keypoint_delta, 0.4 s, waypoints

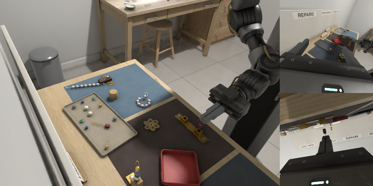R 208 443 413, -81 21 -56, 57 0 -82, 1. L 359 293 14, -88 24 41, 43 7 90, 110. Base. Camera 507, 3 65 76, 100 -4 0

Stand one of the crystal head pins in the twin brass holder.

R499505499503501496498501504 L500500500 B500500500
